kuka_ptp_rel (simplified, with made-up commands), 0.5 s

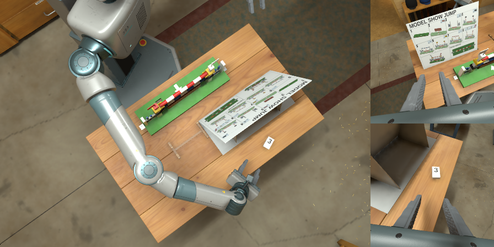R joints 85 36 -96 48 -48 68 -77, 795 -267 896, 13 64 -76, 98 -20 0, 54. L joints 76 66 -38 132 -85 86 25, 504 254 1156, 49 -41 -77, -65 -76 0, 34. Torso joints 667. Base. Camera 541 -412 2292, -6 13 -99, 89 46 1

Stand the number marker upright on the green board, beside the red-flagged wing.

R: PTP_REL {A1 0.11, A2 -0.03, A3 -0.07, A4 0.20, A5 -0.09, A6 -0.11, A7 0.24}
L: PTP_REL {A1 -0.15, A2 0.24, A3 0.11, A4 -0.12, A5 0.12, A6 -0.15, A7 -0.29}
SET_base({forward 0.3, left -31.6, turn_left 8.61})
